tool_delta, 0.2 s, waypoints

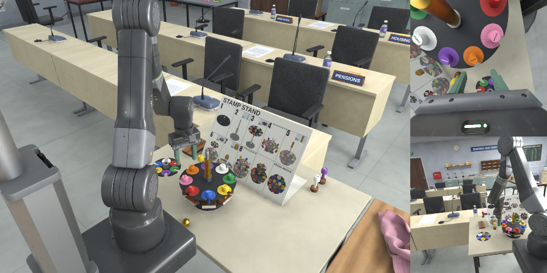R -86 724 941, 0 100 0, -89 0 -46, 56. Base. Camera 850, -1 55 83, 100 2 0

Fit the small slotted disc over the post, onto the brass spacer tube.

R455512520500500454500 B500499500
